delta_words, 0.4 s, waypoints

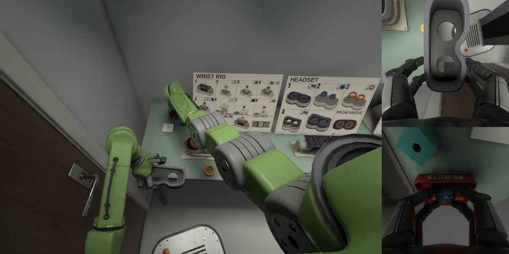R -68 754 665, 1 91 42, -100 4 -5, 20, tips 19 -18 145, 18 19 146, -18 18 145, -18 -18 145. L -147 667 245, 17 98 0, -4 0 -100, 75, tips 19 45 146, 18 -46 146, -18 -42 146, -18 41 146. Base. Head -17 54. Camera 785, 0 81 58, 100 0 0

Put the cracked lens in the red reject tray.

R right 0 open 6t500497500i500502500m500503500r500496500 L right 0 close 15t499468492i503551484m502549482r502450482 B500500500
